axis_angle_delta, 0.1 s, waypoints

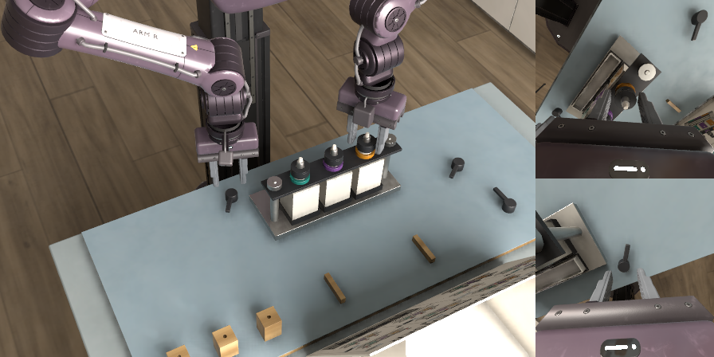R 334 -207 925, 0 0 -100, -33 -95 0, 41. L 429 33 999, 0 0 -100, 82 57 0, 45. Base. Camera 1178 -545 1933, -60 30 -74, 45 89 -1

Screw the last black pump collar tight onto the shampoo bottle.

right position: 0.0 0.0 0.0
left position: 0.0 0.0 0.0; rotation: -0.22 -0.08 -0.97 0.3; gripper: 2.3
base: 0.0 0.0 0.0
